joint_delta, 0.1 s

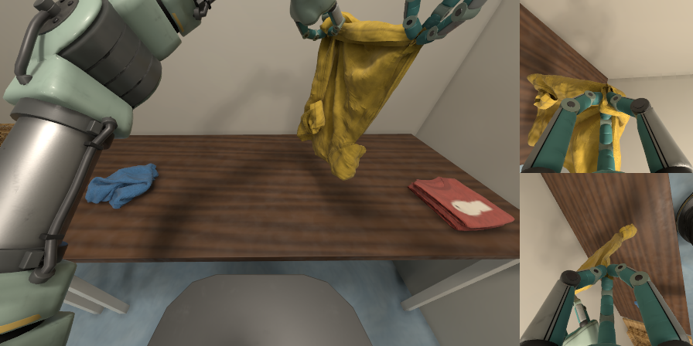R joints 157 36 -110 85 -106 125 55, 450 -250 1290, 47 -8 -88, -49 80 -33, 1, tips 0 -8 146, 7 5 148, -7 6 146. L joints 121 -1 -76 55 -116 71 21, 646 -159 1290, 68 -56 -46, 51 -9 86, 4, tips 0 7 147, 7 -7 146, -11 -7 146. Torso joints 248. Base. Head 0 40. Camera 110 -2 1293, 76 0 -65, 0 -100 0

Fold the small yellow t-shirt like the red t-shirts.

R493505508503501483488544t500531477i461477460m535478464 L505527498536499520530539t500467475i464523464m536522466
